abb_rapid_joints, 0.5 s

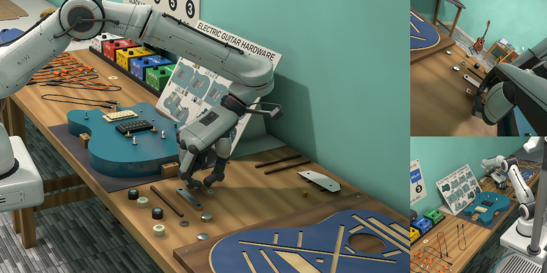R joints 27 45 70 -67 127 104, 503 -344 812, -9 -1 -100, -99 -12 9, 0, tips 24 51 155, 26 80 157, 10 63 90, -14 59 81, -31 59 73. Torso joints 381. Base. Camera -66 -1515 1520, 40 82 -41, 90 -43 2
MoveAbsJ [27.1,44.7,69.6,-67.4,126.7,103.6], vmax, fine, tool0;
g_MoveTo 0.0;
Set_thumb [24.2,51.3,154.8];
Set_index [25.8,79.7,156.7];
Set_middle [9.5,62.7,89.9];
Set_ring [-14.3,58.6,80.8];
Set_little [-30.8,59.0,73.1];
Set_torso [380.6];
Set_base [0.0,0.0,0.0];

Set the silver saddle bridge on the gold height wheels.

MoveAbsJ [23.3,34.1,81.2,-69.4,114.9,97.5], vmax, fine, tool0;
Set_thumb [25.4,63.3,148.7];
Set_index [27.9,68.8,150.7];
Set_middle [9.5,63.9,89.2];
Set_ring [-14.4,61.3,79.5];
Set_little [-30.2,58.8,72.9];
